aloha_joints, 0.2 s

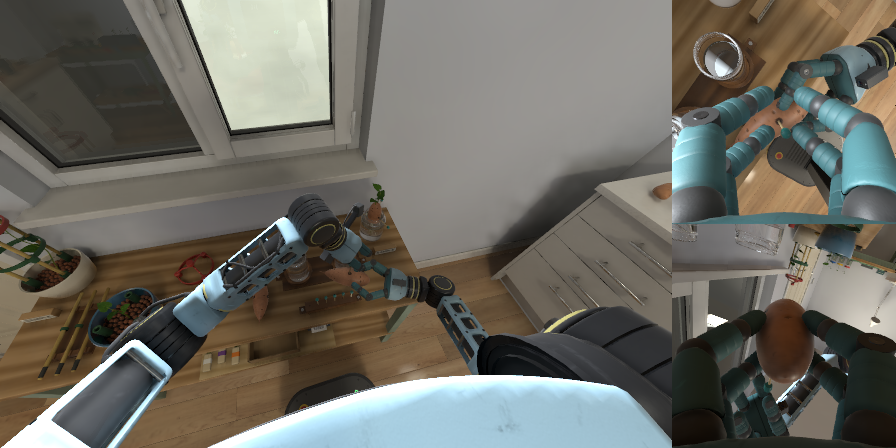R joints -22 15 7 91 113 -72 143, 373 -152 181, 44 90 0, -86 42 -30, 25, tips 19 -20 131, 19 21 131, -19 22 131, -19 -20 131. L joints 44 2 -62 100 42 -89 109, 392 -142 284, 13 -42 -90, -84 -53 12, 14, tips 18 15 131, 19 -15 131, -19 -16 131, -19 16 131. Torso joints 832. Base. Camera 126 -22 766, 60 -17 -78, -27 -96 0
[0.768, 0.039, -1.086, 1.753, 0.741, -1.553, 1.905, 0.13, 0.018, 0.015, 0.131, 0.019, -0.015, 0.131, -0.019, -0.016, 0.131, -0.019, 0.016, 0.131, -0.379, 0.254, 0.121, 1.595, 1.978, -1.252, 2.498, 0.22, 0.019, -0.020, 0.131, 0.019, 0.021, 0.131, -0.019, 0.022, 0.131, -0.019, -0.020, 0.131, 0.832, 0.000, 0.000, 0.000]

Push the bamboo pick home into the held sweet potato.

[0.803, 0.018, -1.149, 1.787, 0.651, -1.599, 1.948, 0.13, 0.018, 0.016, 0.131, 0.019, -0.015, 0.131, -0.019, -0.016, 0.131, -0.019, 0.015, 0.131, -0.380, 0.254, 0.122, 1.596, 1.979, -1.253, 2.497, 0.09, 0.018, -0.003, 0.125, 0.021, -0.007, 0.118, -0.017, -0.008, 0.116, -0.017, 0.008, 0.117, 0.832, 0.000, 0.000, 0.000]
